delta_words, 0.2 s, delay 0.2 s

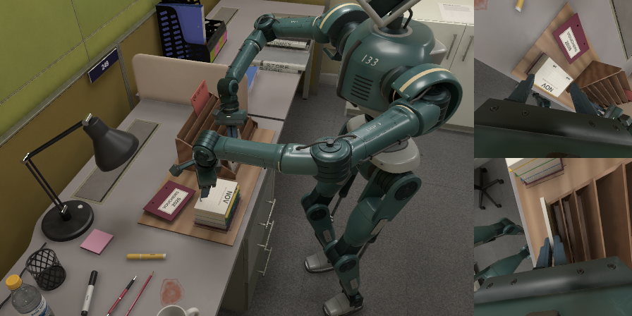R -30 933 1126, 8 93 -36, -94 19 28, 5. L -118 818 804, -16 94 30, -22 -33 92, 70. Base. Camera 1047, -1 67 74, 100 2 0

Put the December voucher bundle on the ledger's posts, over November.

R right 12 up 54 near 15 tipaway 2 tipleft 7 close 5 L right 0 B500500500
